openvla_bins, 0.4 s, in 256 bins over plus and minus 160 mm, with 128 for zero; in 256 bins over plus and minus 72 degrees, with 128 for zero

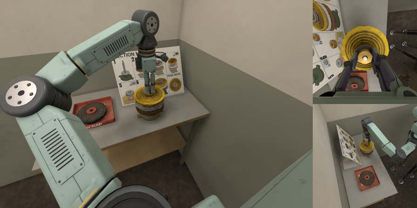R -35 -81 542, 0 73 68, 26 66 -70, 36. Camera 1315, 0 -73 -68

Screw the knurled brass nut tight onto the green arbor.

128 128 128 128 189 186 65
